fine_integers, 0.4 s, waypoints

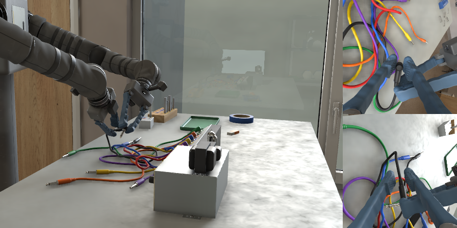R 439 -225 91, 22 69 -69, 38 59 71, 19. L 482 -254 102, -30 -73 -62, -68 -29 67, 12. Camera 477 -1558 388, 11 98 -18, 99 -11 2
43857,-22529,9054,6916,27593,12098,1865,48239,-25419,10233,19986,-10095,888,1218

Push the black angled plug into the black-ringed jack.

41995,-28737,12516,6919,27572,12094,1864,49849,-24802,10680,20649,-10039,1585,0
